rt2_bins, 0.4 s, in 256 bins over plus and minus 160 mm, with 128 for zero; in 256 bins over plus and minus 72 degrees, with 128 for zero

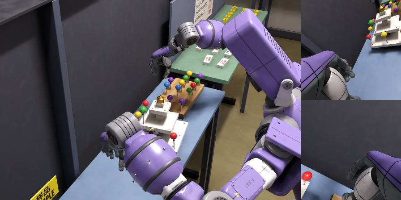R 599 -173 209, -1 2 -100, 100 -7 -1, 29, tips 15 25 125, 23 68 125, 6 69 126, -10 41 66. L 489 360 216, 0 0 -100, -77 64 0, 42, tips 15 -18 124, 24 -75 126, 6 -75 126, -10 -41 66. Camera 50 1063 980, 36 -75 -55, -90 -44 2

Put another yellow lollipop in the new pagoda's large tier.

0 119 56 119 127 127 146 178 128 128 128 128 128 128 128 128 128 128 128 128 128 128 128 128 128 128 143 128 128 128 128 128 128 128 128 128 128 128 128
